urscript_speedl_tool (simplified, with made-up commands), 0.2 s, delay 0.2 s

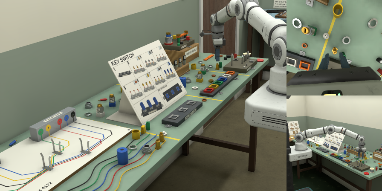R 397 615 2187, 0 100 -1, 9 1 100, 33. Base. Camera 683, -2 35 94, 100 6 0

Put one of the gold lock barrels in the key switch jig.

speedl(in_tool([0.001, 0.001, 0.079, 0.00, 0.00, 0.00]), a=5)
rq_move(178)
set_base([0.000, 0.000, 0.00])
